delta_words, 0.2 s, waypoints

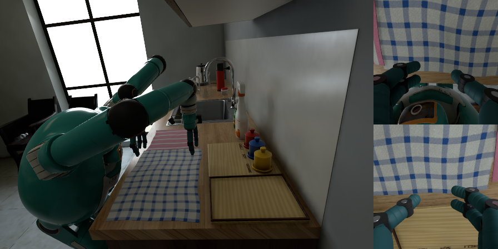R -16 381 716, 1 100 0, 11 0 99, 45, tips 0 -32 146, 12 31 146, -12 30 146. L -237 378 739, 0 100 0, -9 0 -100, 45, tips 0 32 146, 12 -31 147, -12 -31 147. Base. Camera 456, -4 37 93, 99 11 0

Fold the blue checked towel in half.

R right 0 open 1t500499500i500500500m500500500 L right 0 tipaway 0 open 1t500501500i500500500m500500500 B497441500
